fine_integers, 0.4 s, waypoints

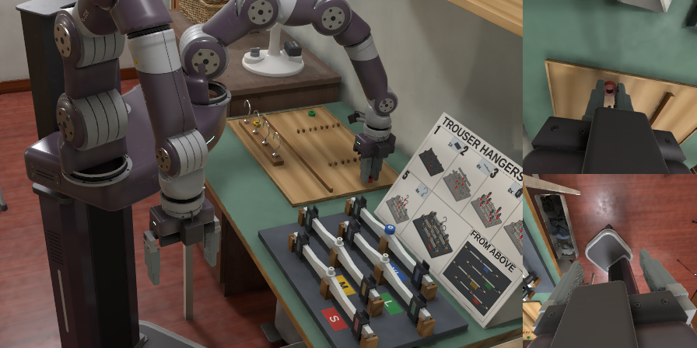R 311 -277 211, 0 0 -100, -52 -85 0, 94. L 417 452 37, 0 0 -100, -63 -78 -1, 20. Base. Camera 780 -980 931, -36 76 -53, 89 46 6
31086,-27716,21136,-30234,8525,78,9400,41669,45169,3685,-29550,10501,-44,2031,0,0,0

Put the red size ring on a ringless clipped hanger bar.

31026,-27767,21143,-30221,8520,72,9400,41324,39973,10104,-29584,10517,-6,0,-16,10,1
